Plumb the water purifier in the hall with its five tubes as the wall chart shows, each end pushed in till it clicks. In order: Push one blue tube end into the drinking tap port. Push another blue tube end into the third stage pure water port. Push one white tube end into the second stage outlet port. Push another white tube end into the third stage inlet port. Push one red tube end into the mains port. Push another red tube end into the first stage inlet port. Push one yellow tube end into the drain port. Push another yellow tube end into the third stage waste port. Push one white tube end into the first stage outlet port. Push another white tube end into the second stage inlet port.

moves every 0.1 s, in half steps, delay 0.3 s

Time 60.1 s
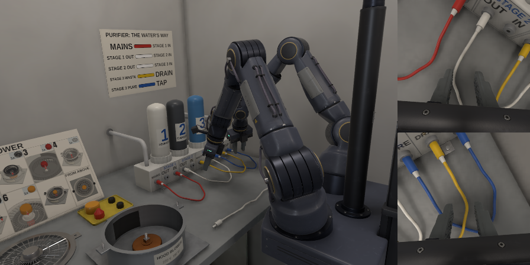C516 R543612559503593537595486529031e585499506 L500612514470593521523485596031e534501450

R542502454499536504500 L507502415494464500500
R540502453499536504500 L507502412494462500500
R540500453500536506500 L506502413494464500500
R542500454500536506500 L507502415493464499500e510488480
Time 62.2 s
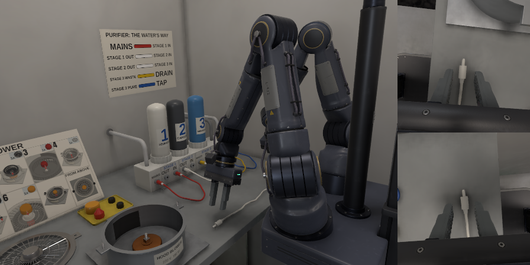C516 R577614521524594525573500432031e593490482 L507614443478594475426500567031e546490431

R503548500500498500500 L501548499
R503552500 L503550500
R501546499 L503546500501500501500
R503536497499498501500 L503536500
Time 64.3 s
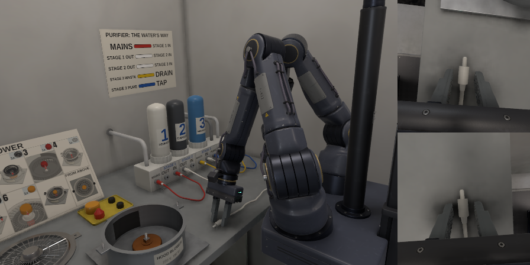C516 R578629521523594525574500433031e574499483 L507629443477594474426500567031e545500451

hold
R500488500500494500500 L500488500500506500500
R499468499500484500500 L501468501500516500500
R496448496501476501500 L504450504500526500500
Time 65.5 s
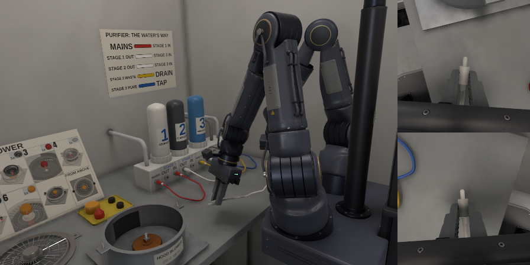C516 R571611522511594532595500468013e598488482 L505611449468594486460500592013e546488426

R443492521499464501500 L464492543501538501500
R442492520501466501500 L465492544501536501500
R436494520501466501500 L464494548500536500500
R432496519500464500500 L463498553500536500500
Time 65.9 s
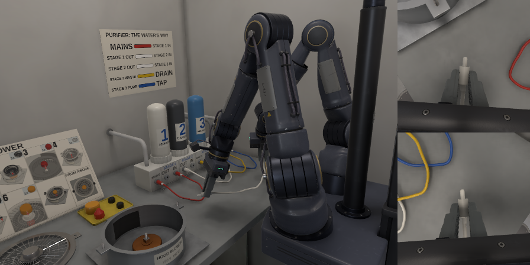C516 R558609527502594534600499495013e596489487 L496610459466594495486501599013e540489426

R427498518500464500500 L463500558500536500500
R420502517500464500500 L464500564500538500500
R410504516500464500500 L461502570501538499500
R406506515499466501500 L460506574503536500500
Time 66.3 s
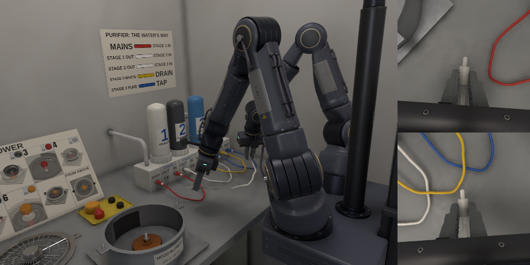C516 R545609531494594534598499519013e592491491 L489609468466594503511501599013e534491428

R400508512500464503500 L460508580501536501500
R396508514500464503500 L460510585500538500500
R393510514500464500500 L460510588500538500500
R402516513500466500500 L463516580501534501500
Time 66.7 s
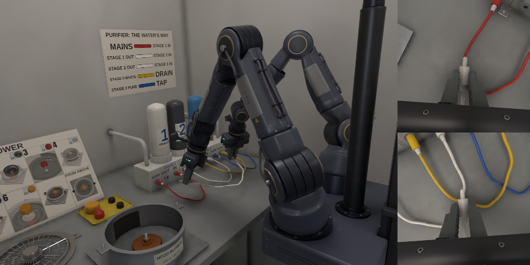C516 R526610534486594531590499544013e584496498 L480610483468594513538500593013e524495432

R414524511500472503500 L468524571501528501500
R437534510500482503500 L476534554501520501500
R459540509501490501500 L485540535500510500500
R481532507 L492532517500504500500
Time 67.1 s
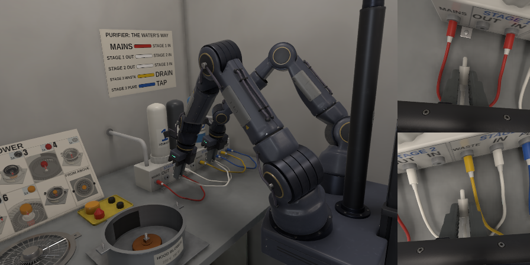C516 R503613537479594526575499566013e574506507 L471613502473594520561501579013e512504439

R494514500 L499514507
hold
L503498497
hold
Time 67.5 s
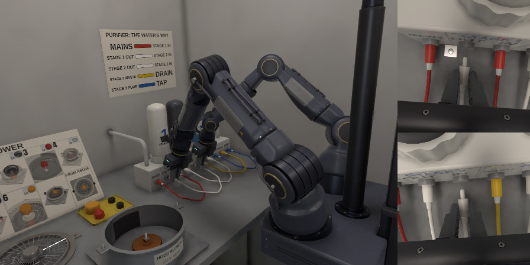C516 R493621539476594524568499573013e566515510 L467621511475594523569501573013e506512445

hold
R495498506 L493496505501500499500
R489498512499500501500 L486496512
R485498516 L482496516
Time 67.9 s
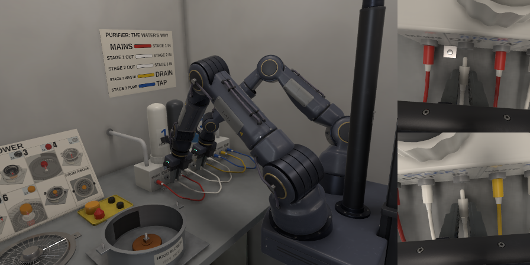C516 R493621539475594524569499573013e566515510 L467621511475594523569501573013e506512445

R484498518 L482498516
R481496518 L481496518501498501500
R478496521 L478496521
R481496518 L481496518503500503500
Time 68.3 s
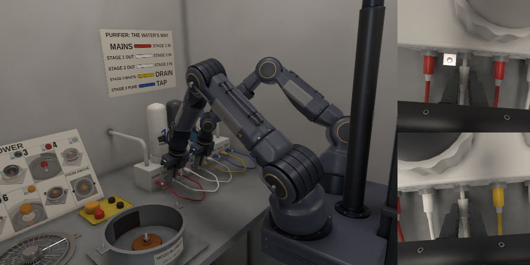C516 R490621542476594523569500573013e565517513 L464621514476594523569500573013e503515446

R488496513 L486496512
R497496503 L499498501
R507498495e508490500 L505498494
R508498494 L507498493
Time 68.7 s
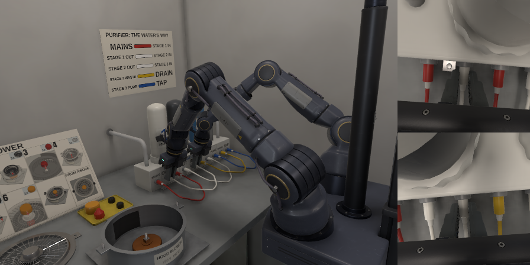C516 R489621543477595522569500573013e564520514 L462621515476595522568500573013e502517447

hold
hold
R507498495500500500518 L505498494499500499518
hold
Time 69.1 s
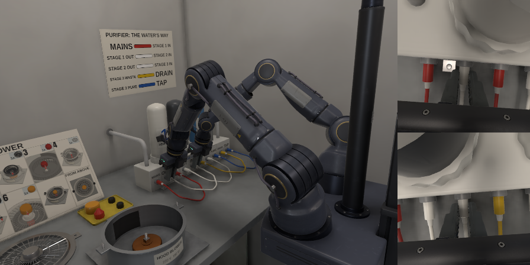C516 R489621543475594523568500573013e565518514 L462621515475594524569499573013e503515446

hold
hold
hold
R501496499
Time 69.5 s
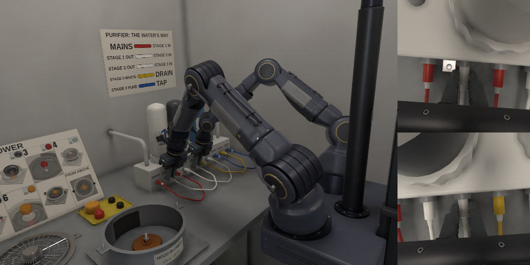C516 R489621543474594523568501573013e565518514 L462621515475594524569499573017e503515446

R501494499 L503496500
R507472493 L508472494
R516446485 L516444485
R533428470 L533428470
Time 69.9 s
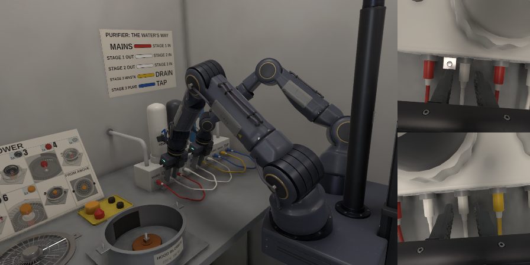C516 R489621543475594523568500573031e565518514 L463621514475594524569499573031e503515446

R546426458 L546426458
R555430448 L555430448
R558436445 L558436445
R560436443 L560438443
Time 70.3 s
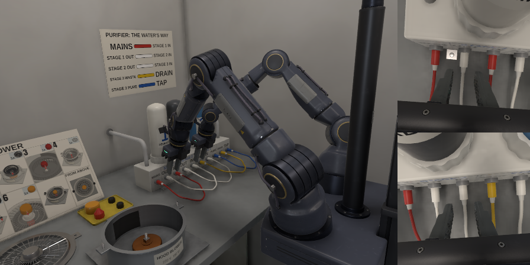C516 R494609538474594523568501573031e571511511 L468609510475594524569499573031e507508440

R561438445 L560438443
R550450454 L549450452
R537462466 L538462464
R519480482 L520480481
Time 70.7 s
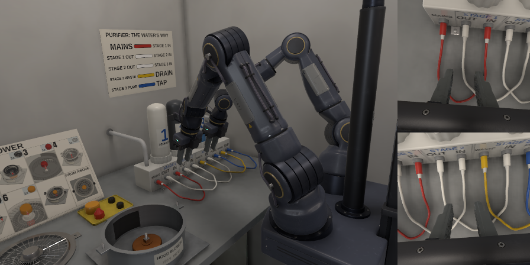C516 R507595527474594524568501573031e585498504 L480595498475594524569499573031e516496426

R508492494
L500500500500500500500
hold
hold
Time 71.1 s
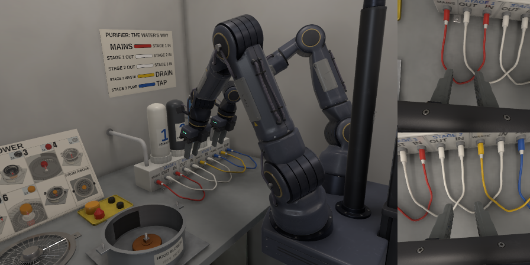C516 R513588521474594524568500573031e595493501 L486588492475594524569499573031e522491415

hold
L503498500
hold
hold
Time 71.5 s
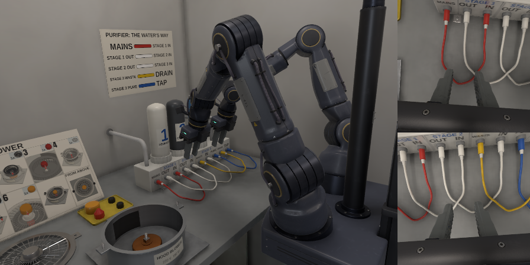C516 R513588521475594523568500573031e595493501 L486589492475594524568499573031e522491415

hold
hold
hold
hold
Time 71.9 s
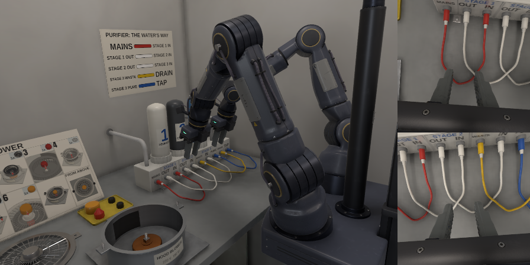C516 R513588521475594523568500573031e595493500 L486589492475594524569499573031e522491415

hold
hold
L501498499
done
